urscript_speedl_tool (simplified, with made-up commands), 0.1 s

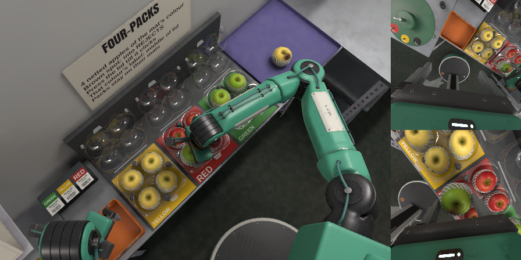R -13 1056 280, -18 98 -5, -34 -1 94, 73. L -213 787 0, 0 100 0, 40 0 92, 110. Base. Camera 1193, 0 95 32, 100 0 0

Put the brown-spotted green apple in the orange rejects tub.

right: speedl(in_tool([0.218, -0.084, 0.045, 0.01, 0.05, -0.14]), a=5)
right: rq_move(94)
left: speedl(in_tool([0.000, 0.000, 0.000, 0.00, 0.00, 0.00]), a=5)
left: rq_move(0)
set_base([0.000, 0.000, 0.00])
